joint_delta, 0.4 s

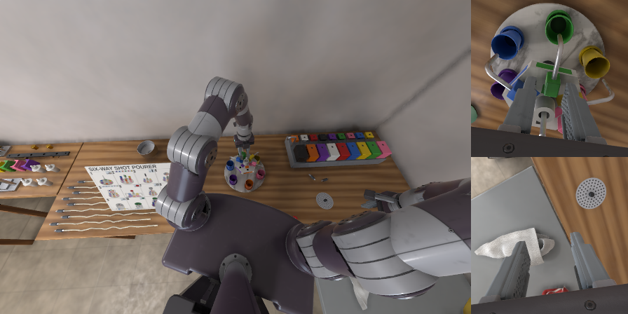R joints 52 0 31 117 0 32 33, 235 -413 328, 0 0 -100, 100 8 0, 48. L joints -10 42 25 87 8 30 -146, 448 104 184, -9 -6 -99, 52 -86 0, 32. Torso joints 884. Base. Camera 6 17 922, 47 14 -87, 29 -96 0

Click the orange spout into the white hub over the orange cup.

R499501500499500500501500 L550436518569519447741503 B500500500
